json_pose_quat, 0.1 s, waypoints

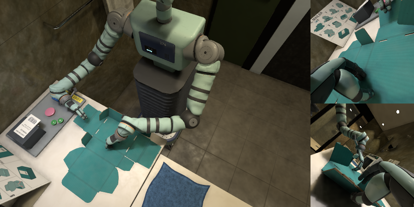R 491 -248 859, 15 58 -80, 20 78 60, 30, tips 13 18 104, 17 61 105, 4 61 105. L 528 -15 835, 0 -1 -100, -81 58 0, 31, tips 13 -17 104, 17 -60 105, 3 -61 105. Base. Camera 656 328 1757, -42 -26 -87, -50 87 -2
{"right": {"position": [0.491, -0.248, 0.859], "rotation": [0.038, 0.119, 0.941, 0.313], "gripper": 0.030, "thumb": [0.013, 0.018, 0.104], "index": [0.017, 0.061, 0.105], "middle": [0.004, 0.061, 0.105]}, "left": {"position": [0.528, -0.015, 0.835], "rotation": [0.002, 0.457, -0.889, 0.003], "gripper": 0.031, "thumb": [0.013, -0.017, 0.104], "index": [0.017, -0.060, 0.105], "middle": [0.003, -0.061, 0.105]}, "base": [0.000, 0.000, 0.000]}

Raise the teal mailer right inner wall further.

{"right": {"position": [0.499, -0.220, 0.879], "rotation": [0.035, 0.118, 0.948, 0.292], "index": [0.017, 0.060, 0.105], "middle": [0.003, 0.061, 0.105]}, "left": {"position": [0.528, -0.012, 0.825], "rotation": [0.003, 0.458, -0.889, -0.001], "gripper": 0.038, "thumb": [0.015, -0.012, 0.105], "index": [0.018, -0.061, 0.106], "middle": [0.003, -0.063, 0.106]}}
